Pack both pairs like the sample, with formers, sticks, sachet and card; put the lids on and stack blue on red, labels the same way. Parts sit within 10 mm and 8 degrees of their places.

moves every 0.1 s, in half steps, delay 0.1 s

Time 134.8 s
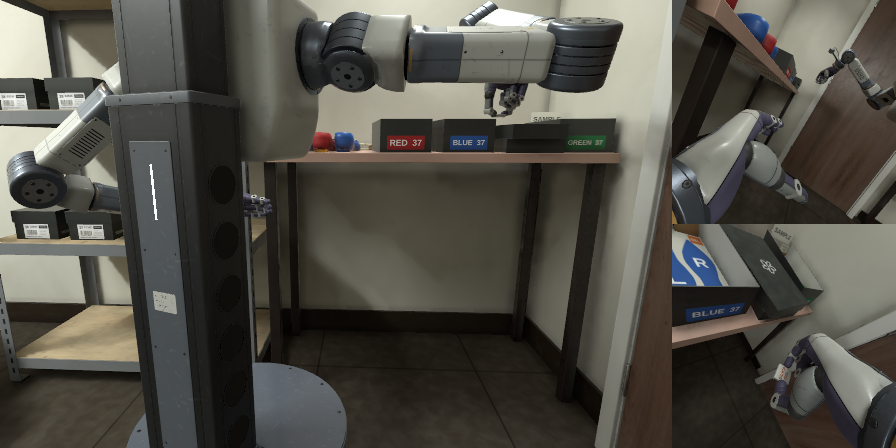C513 R599487491501600500587500550011t518528606i518565608m506545565r490542557l478541552e590469402 L442547492575523438434534433096t515512623i521394624m504394625r487393622l472396602e341521448

R500456500e500456500 L500456500e500456500
R500456500e500456500 L500458500e500456500
R500458500e500456500 L500458500e500456500
R500458500e500454500 L500458500e500456500
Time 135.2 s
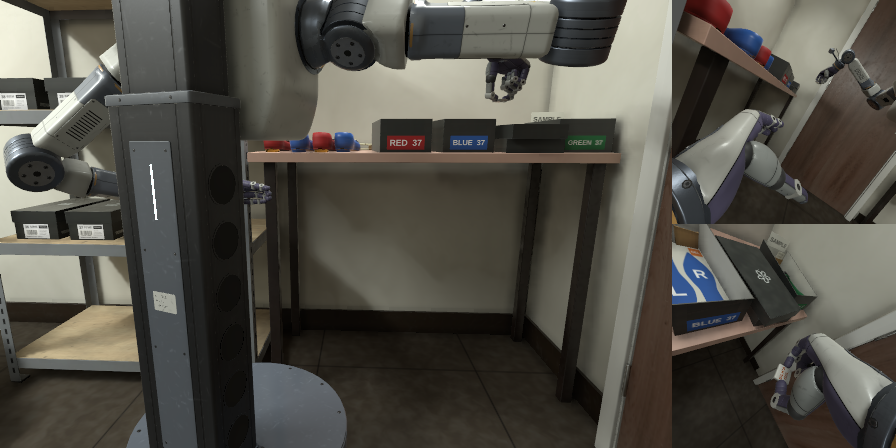C513 R599478491501600500587499550011t518528606i518565608m506545565r490542557l478541552e590460402 L442538492575523438434534433096t515512623i521394624m504394625r487393622l472396602e341512448

R500454500e500454500 L500454500e500454500
R500454500e500454500 L500456500e501454498
R500458500e500452500 L500458500e503456500
R500466500e499450494 L500466500e504458501
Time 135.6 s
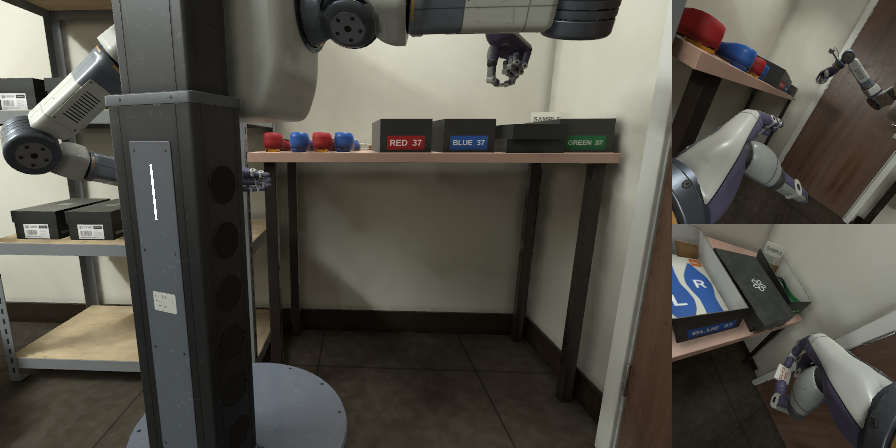C513 R599469491501600500587499550011t518528606i518565608m506545565r490542557l478541552e590451402 L442529492575523438434534433096t515512623i521394624m504394625r487393622l472396602e341503448

R500480500e499466494 L500480500e503472500
Re500486497
hold
hold
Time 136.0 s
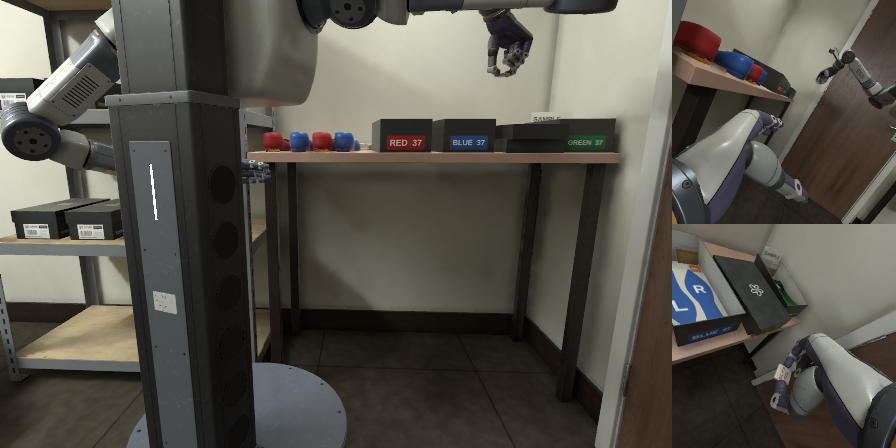C513 R599465491501600500587500550011t518528606i518565608m506545565r490542557l478541552e590444401 L442524492575523438434534433096t515512623i521394624m504394625r487393622l472396602e342497448

hold
hold
B500500502
B500500508
B500500518
